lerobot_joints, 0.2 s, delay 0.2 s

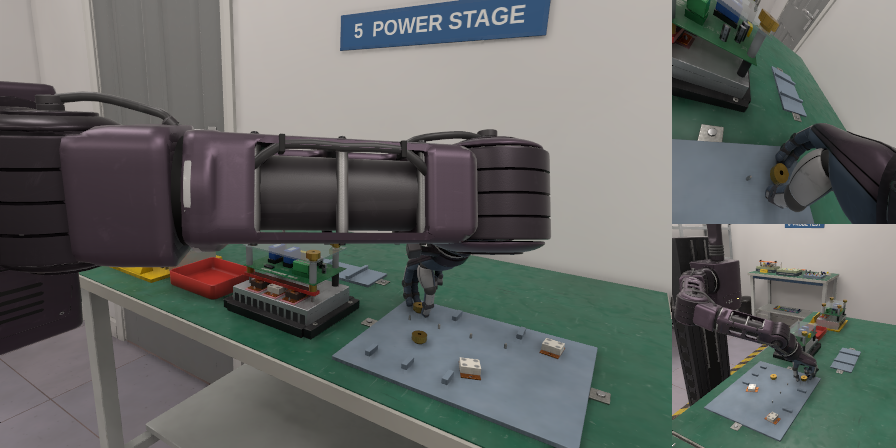R joints 90 50 -106 77 115 -42 -36, 581 -210 19, 0 0 -100, 63 78 0, 29, tips 12 19 104, 20 60 105, 5 61 105, -8 34 53, -18 33 48. Torso joints 564. Base. Camera -59 -476 324, 80 55 -24, 57 -82 2
{"j1.pos": 89.8, "j2.pos": 49.7, "j3.pos": -105.9, "j4.pos": 77.1, "j5.pos": 115.2, "j6.pos": -41.8, "j7.pos": -36.1, "grip.pos": 36, "thumb_x.pos": 12.0, "thumb_y.pos": 18.6, "thumb_z.pos": 104.3, "index_x.pos": 20.3, "index_y.pos": 60.2, "index_z.pos": 105.2, "middle_x.pos": 4.7, "middle_y.pos": 60.5, "middle_z.pos": 104.6, "ring_x.pos": -8.3, "ring_y.pos": 34.5, "ring_z.pos": 52.7, "little_x.pos": -18.4, "little_y.pos": 33.2, "little_z.pos": 47.5, "t1.pos": 564.3, "forward.pos": 0.0, "left.pos": 0.0, "turn_left.pos": 0.0}

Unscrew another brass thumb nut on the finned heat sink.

{"j1.pos": 97.7, "j2.pos": 50.7, "j3.pos": -111.9, "j4.pos": 83.4, "j5.pos": 111.2, "j6.pos": -39.5, "j7.pos": -23.0, "grip.pos": 36, "thumb_x.pos": 12.2, "thumb_y.pos": 18.7, "thumb_z.pos": 104.3, "index_x.pos": 19.9, "index_y.pos": 60.9, "index_z.pos": 105.2, "middle_x.pos": 4.7, "middle_y.pos": 61.3, "middle_z.pos": 104.7, "ring_x.pos": -8.3, "ring_y.pos": 34.3, "ring_z.pos": 55.3, "little_x.pos": -17.9, "little_y.pos": 33.5, "little_z.pos": 49.3, "t1.pos": 563.2, "forward.pos": 0.0, "left.pos": 0.0, "turn_left.pos": 0.0}
